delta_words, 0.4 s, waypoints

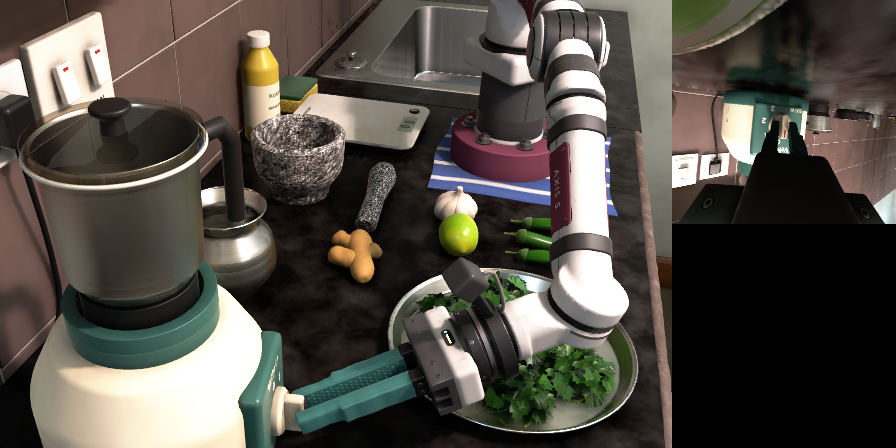R -18 451 430, -93 30 -19, 21 1 -98, 13. Camera 515, 0 53 85, 100 -1 0

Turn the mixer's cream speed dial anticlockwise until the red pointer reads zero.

R right 6 up 3 away 2 tipaway 1 open 15
